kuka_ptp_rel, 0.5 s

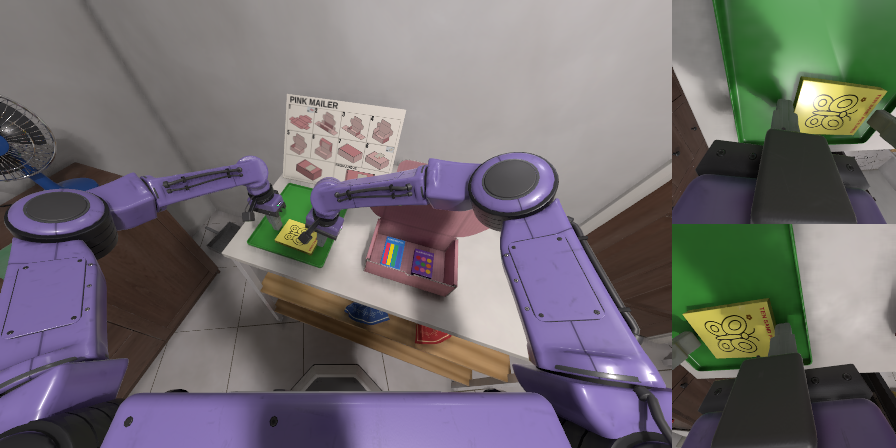R joints 107 4 55 82 -48 -62 105, 511 44 29, 5 13 -99, -38 -91 -14, 0. L joints 101 34 60 77 -44 -80 34, 576 192 28, -6 -13 -99, -39 -91 14, 0. Torso joints 701. Base. Head 0 52. Camera 125 0 610, 61 0 -79, 0 -100 0

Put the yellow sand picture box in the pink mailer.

R: PTP_REL {A1 -0.56, A2 -1.34, A3 0.09, A4 -1.93, A5 0.75, A6 -0.37, A7 -0.41}
L: PTP_REL {A1 0.26, A2 -0.40, A3 -0.39, A4 0.81, A5 -0.20, A6 0.68, A7 0.74}
